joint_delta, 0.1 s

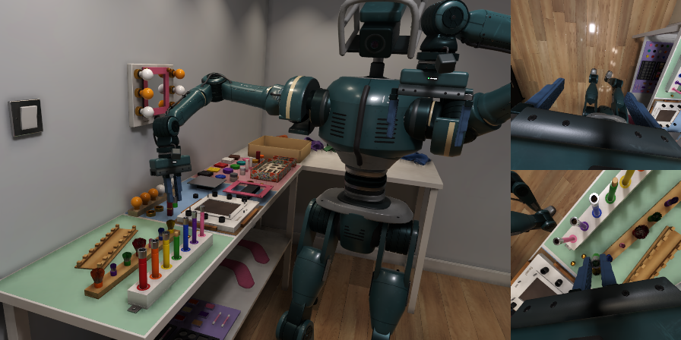R joints 33 98 -52 105 104 -64 -63, 342 -470 157, 8 20 -98, 92 -38 -1, 16. L joints 133 43 -102 107 -56 98 -117, 379 173 438, 0 0 -100, 0 -100 0, 110. Torso joints 457. Base. Camera 1166 226 556, -85 -45 -27, -48 88 5

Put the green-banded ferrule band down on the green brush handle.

R530396560476443406497484 B500500500
